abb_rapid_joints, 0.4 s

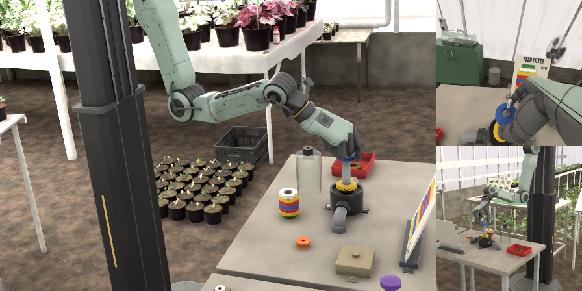R joints 15 9 101 18 -70 13, 656 -45 174, 14 40 -91, 94 -33 0, 31, tips 19 21 149, 20 89 150, 8 54 76, -14 52 68. Torso joints 812. Base. Camera 973 -1481 815, -41 83 -37, 91 40 -9
MoveAbsJ [14.9,9.3,100.9,18.0,-70.3,12.8], vmax, fine, tool0;
g_MoveTo 31.1;
Set_thumb [19.4,21.5,148.5];
Set_index [20.0,89.3,150.0];
Set_middle [8.3,54.0,75.8];
Set_ring [-14.1,51.7,67.6];
Set_torso [811.7];
Set_base [0.0,0.0,0.0];

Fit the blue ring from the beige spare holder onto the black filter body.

MoveAbsJ [14.8,7.9,91.4,19.5,-59.6,9.0], vmax, fine, tool0;
g_MoveTo 16.6;
Set_thumb [20.4,33.5,146.5];
Set_index [21.0,77.3,148.0];
Set_middle [8.3,54.5,76.1];
Set_ring [-14.2,51.8,67.6];
Set_base [0.2,0.0,0.0];
